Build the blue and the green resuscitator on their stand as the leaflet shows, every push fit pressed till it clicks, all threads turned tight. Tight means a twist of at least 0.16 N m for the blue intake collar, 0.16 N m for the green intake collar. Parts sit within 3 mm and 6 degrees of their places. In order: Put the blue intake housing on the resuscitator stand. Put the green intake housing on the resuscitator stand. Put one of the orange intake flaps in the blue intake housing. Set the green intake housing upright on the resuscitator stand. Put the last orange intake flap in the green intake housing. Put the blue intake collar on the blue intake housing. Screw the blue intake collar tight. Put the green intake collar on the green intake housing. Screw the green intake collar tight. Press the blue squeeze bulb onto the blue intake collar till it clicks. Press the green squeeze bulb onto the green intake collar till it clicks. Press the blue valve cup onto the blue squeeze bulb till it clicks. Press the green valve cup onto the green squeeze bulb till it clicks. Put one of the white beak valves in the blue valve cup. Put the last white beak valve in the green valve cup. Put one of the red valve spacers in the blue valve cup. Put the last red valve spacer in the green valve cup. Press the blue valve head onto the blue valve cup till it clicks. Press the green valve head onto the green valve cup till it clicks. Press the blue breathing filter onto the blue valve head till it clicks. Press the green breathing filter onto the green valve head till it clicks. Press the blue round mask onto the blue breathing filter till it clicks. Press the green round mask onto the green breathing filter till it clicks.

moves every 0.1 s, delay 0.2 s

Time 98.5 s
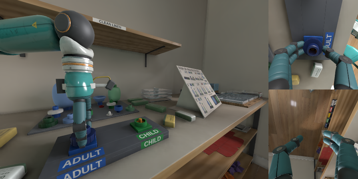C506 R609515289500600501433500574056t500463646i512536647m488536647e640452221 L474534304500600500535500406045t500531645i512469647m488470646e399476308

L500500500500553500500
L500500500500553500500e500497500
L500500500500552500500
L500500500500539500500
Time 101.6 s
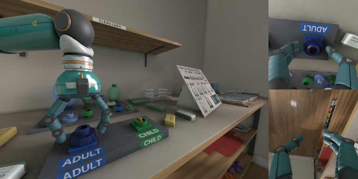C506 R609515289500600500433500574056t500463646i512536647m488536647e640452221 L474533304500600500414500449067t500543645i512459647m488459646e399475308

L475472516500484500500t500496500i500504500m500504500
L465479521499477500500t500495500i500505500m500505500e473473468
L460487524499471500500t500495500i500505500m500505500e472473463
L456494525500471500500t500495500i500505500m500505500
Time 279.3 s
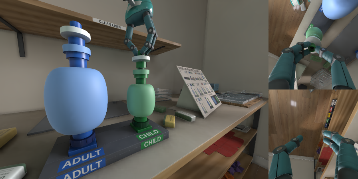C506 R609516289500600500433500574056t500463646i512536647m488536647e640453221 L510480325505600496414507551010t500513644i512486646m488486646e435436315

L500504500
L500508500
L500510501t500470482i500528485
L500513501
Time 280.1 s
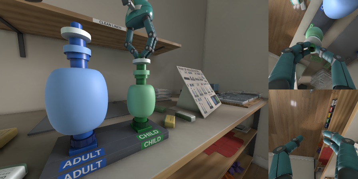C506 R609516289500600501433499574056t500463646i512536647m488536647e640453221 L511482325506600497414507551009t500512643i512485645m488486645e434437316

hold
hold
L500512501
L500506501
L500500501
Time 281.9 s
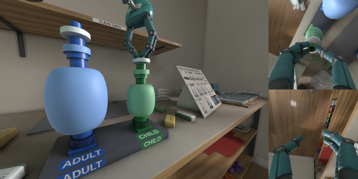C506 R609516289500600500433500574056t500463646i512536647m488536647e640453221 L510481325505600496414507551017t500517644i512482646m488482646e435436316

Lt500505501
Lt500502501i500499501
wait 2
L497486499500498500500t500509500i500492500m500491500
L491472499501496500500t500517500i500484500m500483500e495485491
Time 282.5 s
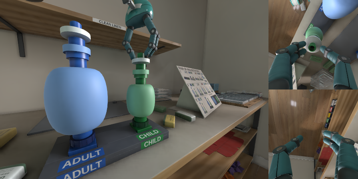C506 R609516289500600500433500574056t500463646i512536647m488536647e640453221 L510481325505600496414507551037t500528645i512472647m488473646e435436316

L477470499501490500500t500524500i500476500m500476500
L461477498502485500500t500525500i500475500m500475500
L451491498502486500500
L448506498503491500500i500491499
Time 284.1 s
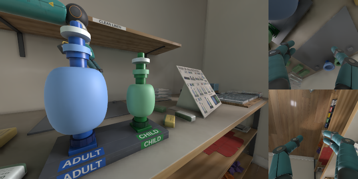C506 R609516289500600501433499574056t500463646i512536647m488536647e640453221 L457508343504600508404502529101t500560646i512441647m488441647e392449297

L487516551502499501500
L489513552e521508520
L490511553502500500500e526506522
L492509553502501500500e530511524
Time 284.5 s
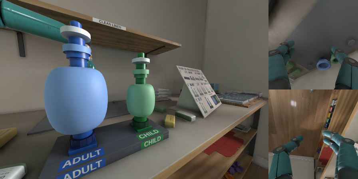C506 R609516289500600500433500574056t500463646i512536647m488536647e640453221 L450517365504599510404501527101t500560646i512441647m488441647e398453304

L494507551502501500500e534513524
L495505548502501500500
L496502542
L497501535
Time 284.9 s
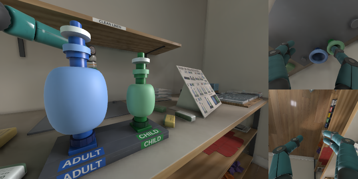C506 R609516289500600500433500574056t500463646i512536647m488536647e640453221 L446522388504599512404501528101t500560646i512441647m488441647e411458314

L499501524501501501500
L501500511
L501499503501500500500
hold
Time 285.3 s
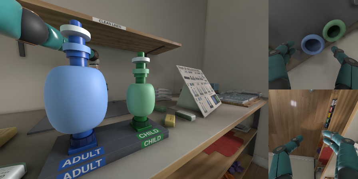C506 R609515289500600500433500574056t500463646i512536647m488536647e640452221 L444523403504599513404500529101t500560646i512441647m488441647e429464322

hold
hold
L502510502
L503521504499500500500t500493500i500504500m500504500
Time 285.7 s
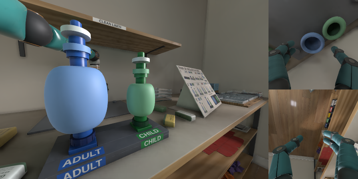C506 R609515289500600500433500574056t500463646i512536647m488536647e640453221 L444523404504599513404500529101t500560646i512441647m488441647e430464322

L504524505t500486500i500512500m500512500
L503521504i500512500
L501517503t500501500i500501500m500499500
L500512502t500500501i500500501m500500501
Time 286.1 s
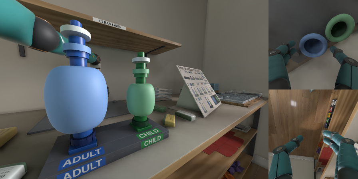C506 R609515289500600500433500574056t500463646i512536647m488536647e640453221 L446530405504599512404500529091t500554646i512446647m488446647e435469324

L500506501t500496500i500503500m500503500
Lt500493500i500506500m500507500
Lt500499499i500501499m500501499
Lt500503500i500504500m500504500
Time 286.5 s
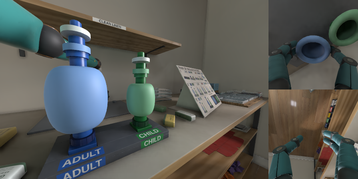C506 R609515289500600500433500574056t500463646i512536647m488536647e640453221 L446535406504599512404500529083t500550646i512450647m488450647e438472325

Li500505500m500504500
Lt500502500m500505500
Li500505500m500505500
Li500505500m500505500
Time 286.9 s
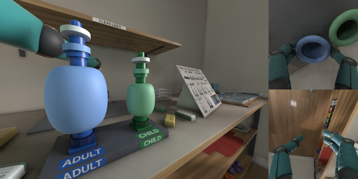C506 R609515289500600500433500574056t500463646i512536647m488536647e640452221 L446535406504599512404500529077t500550646i512456647m488455647e438472325

Li500505500m500505500
Li500505500m500505500
Li500505500m500505500
Li500505500m500499500
Lt500493500i500503500m500503500
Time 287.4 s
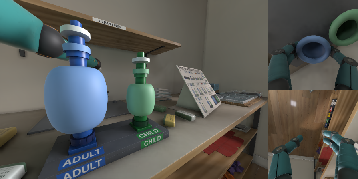C506 R609515289500600500433500574056t500463646i512536647m488536647e640452221 L446535406504599512404500529072t500551646i512463647m488461647e438472325

Lt500485500i500506499m500508499
Lt500479499i500512498m500513498
Li500513497m500514497
Lt500483498i500516497m500516497
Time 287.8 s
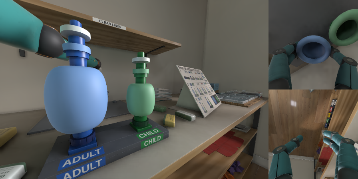C506 R609515289500600500433500574056t500463646i512536647m488536647e640452221 L446535406504599512404500529068t500547646i512464647m488462647e438472325

hold
hold
hold
L500494500
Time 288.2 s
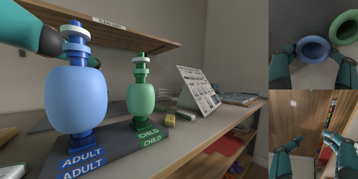C506 R609515289500600500433500574056t500463646i512536647m488536647e640452221 L446535406504599512404500529065t500545645i512464647m488462647e438472325

L501487499
L501477495
L502472490
L504477482500499499500
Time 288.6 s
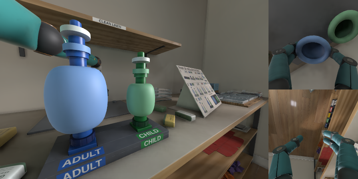C506 R609515289500600500433500574056t500463646i512536647m488536647e640452221 L446531406504599513404500529065t500545645i512464647m488462647e437471324

L507486475500498499500
L508490472500498500500
L511491464
L513492454499499499500
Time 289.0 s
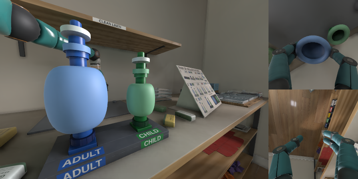C506 R609515289500600500433499574056t500463646i512536647m488536647e640453221 L448522397504599513404500527065t500545645i512464647m488462647e422462320

L513492449
L514491449
L514489449499503500500e477486480
L513488449499505500500
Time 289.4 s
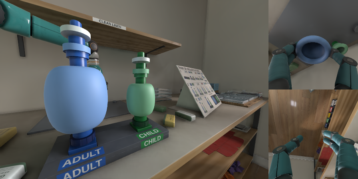C506 R609515289500600500433499574056t500463646i512536647m488536647e640453221 L453518377504599513403500525065t500545645i512464647m488462647e407455311

L513484451499506500500
L513481452499507500500
L513476455499509500500
L513470458499510500500
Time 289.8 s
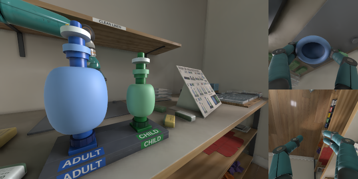C506 R609516289500600500433500574056t500463646i512536647m488536647e640453221 L459512355504599513405500532065t500545645i512464647m488462647e398451303

L513464463499510500500
L514460468499510500500
L514456474499510500500e505485498
L514453480499509500500e509483501
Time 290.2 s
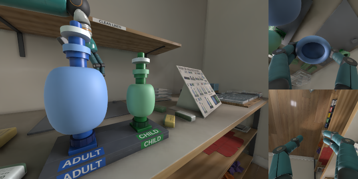C506 R609516289500600500433500574056t500463646i512536647m488536647e640453221 L464498337506599513411500545065t500545645i512464647m488462647e394447297

L515451484499509500500e512484504
L515451486500509500500e515484505
L515452484500510500500e516483505
L516453481500513500500e517482504
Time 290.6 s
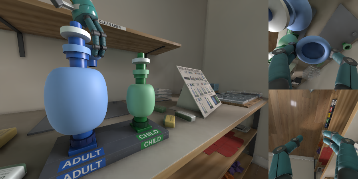C506 R609516289500600500433500574056t500463646i512536647m488536647e640453221 L470477329508599511418500557065t500545645i512464647m488462647e397440297

L516461475500517500500
L515472467500521500500
L512485466500521500500
L508497469499518500500
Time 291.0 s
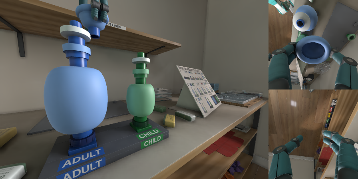C506 R609516289500600500433500574056t500463646i512536647m488536647e640453221 L477458319510599510433500574065t500545645i512464647m488462647e404432299

L505502480499511500500
L502502493500504500500
hold
hold
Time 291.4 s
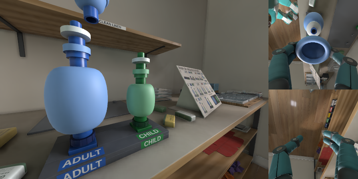C506 R609516289500600500433500574056t500463646i512536647m488536647e640453221 L480457308512599507451500587065t500545645i512464647m488462647e406430299

L500500500
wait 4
L490501495498500500500
L481503491497500501500
L482506491
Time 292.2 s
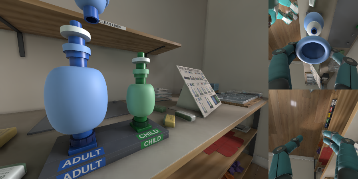C506 R609516289500600500433500574056t500463646i512536647m488536647e640453221 L480457307512599507451500587065t500545645i512464647m488462647e406430299

L490509494499500500500
L496511498
L499510500
L500509500
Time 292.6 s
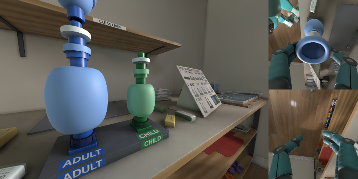C506 R609515289500600501433499574056t500463646i512536647m488536647e640453221 L474460304512599504451502587065t500545645i512464647m488462647e400433296

L500508500
L500506500
hold
hold
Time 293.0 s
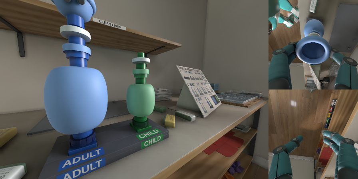C506 R609516289500600500433500574056t500463646i512536647m488536647e640453221 L473464304511599504451502587065t500545645i512464647m488462647e398435295

hold
Lt500492500i500508499m500508499
L500501500t500499500i500501500m500501500
Lt500501500i500499500m500499500
Lt500502500i500497500m500497500
Lt500503500i500496500m500497500
Lt500507500i500488500m500490500
Lt500513500i500483500m500485500
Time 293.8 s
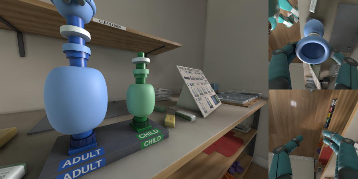C506 R609516289500600500433500574056t500463646i512536647m488536647e640453221 L473464304511599504451502587070t500547645i512462647m488459647e398435295

Lt500509501
Lt500503500
L500498500t500499500
L500491500
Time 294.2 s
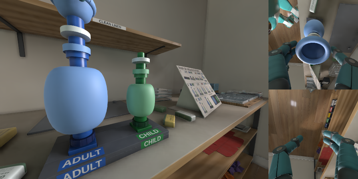C506 R609516289500600500433500574056t500463646i512536647m488536647e640453221 L473464304511599504451502587094t500558645i512447647m488446647e398435295

L500483500
L500479500499500501500e507490500
L500480500499500502500
L501488500499500504500
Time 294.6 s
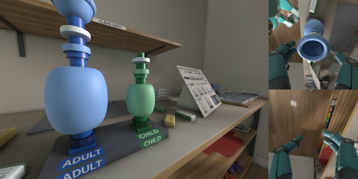C506 R609516289500600500433500574056t500463646i512536647m488536647e640453221 L473461304512599504451502587096t500557645i512444647m488444647e399434295

L501496500498500506500t500495500i500503500m500504500
L501499501498500507500t500487500i500511500m500512500
L501500501498500506500
L501500500498500504500i500511500m500512500
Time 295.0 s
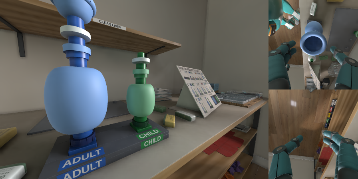C506 R609516289500600500433500574056t500463646i512536647m488536647e640453221 L473455304506600502451501587094t500556645i512444647m488444647e404430297

L500501500t500496500i500511500m500512500
Lt500497500i500511500m500512500
Lt500495500i500505500m500505500
Lt500491500i500505500m500504500
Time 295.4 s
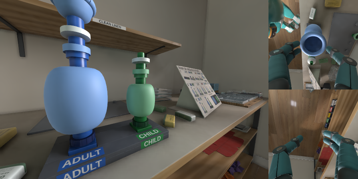C506 R609516289500600500433500574056t500463646i512536647m488536647e640453221 L474455304499600499451500587069t500544645i512458647m488459647e407429299

Lt500495500i500504500
L500501500t500495500
Lt500497499i500503499m500504499
Lt500488498i500509498m500510498
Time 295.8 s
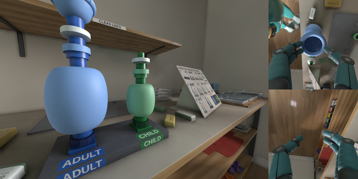C506 R609516289500600500433500574056t500463646i512536647m488536647e640453221 L474455304499600499451500587054t500537645i512465647m488466647e407429299

L500501500t500497500i500503500m500503500
L500504500t500501501i500498501m500497501
L500507500i500496501
L500509500
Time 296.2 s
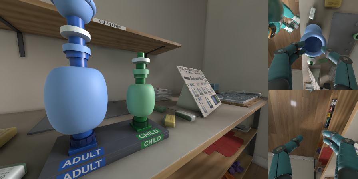C506 R609516289500600500433500574056t500463646i512536647m488536647e640453221 L474456304499600499451500587040t500529644i512471646m488472646e407429299

L500513501t500504501i500496501m500496501
L499517501t500505501m500495501
L499519501i500495501m500494501
L499519502t500505501i500494501m500493501
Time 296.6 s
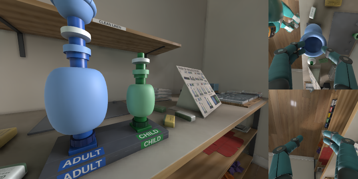C506 R609516289500600501433499574056t500463646i512536647m488536647e640453221 L474457304500600500451500587043t500531645i512470646m488471646e406430299

L500519502t500505502i500493502m500492502
Lt500506503i500492503m500491503
Lm500491503
L499516502t500511503i500487503m500486503
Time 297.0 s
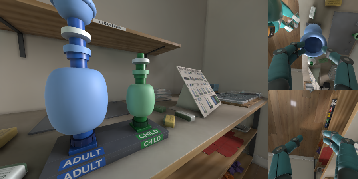C506 R609516289500600501433499574056t500463646i512536647m488536647e640453221 L474457304500600501451500587044t500532644i512470645m488471645e406430299

L500505503t500522502i500476502m500475501
L501491505499498501500t500530501i500469501m500468500
L506484512500493500500t500522499i500472498m500471498
L512483520500487499500t500503499i500494499m500494499
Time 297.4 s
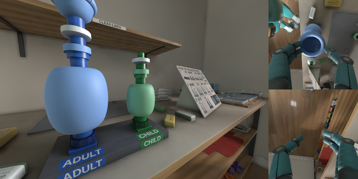C506 R609516289500600500433500574056t500463646i512536647m488536647e640453221 L474456305499600500451500587070t500544647i512456648m488456647e407429299

L516497532500480500500t500494499i500507499m500507500
L516512541500476500500t500493500i500511501m500511501e516499510
L508526542500479500500m500508501
L497535537501484500500
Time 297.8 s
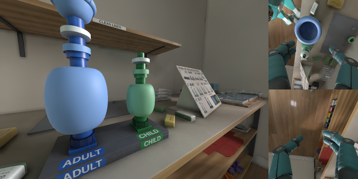C506 R609515289500600501433499574056t500463646i512536647m488536647e640453221 L479452316499600499431500573090t500552645i512446646m488445646e413427302

L486541529501489500500i500502500m500502500
L479543522501493500500
L476544516501494500500
L474545510500493500500
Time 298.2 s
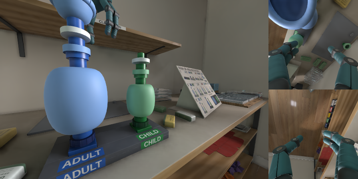C506 R609516289500600500433499574056t500463646i512536647m488536647e640453221 L477468330499600499417500556082t500550646i512451647m488451647e412433305

L474545506500492499500
L473545503500491499500
L473545501500489500500e476512484
L473545502500487500500
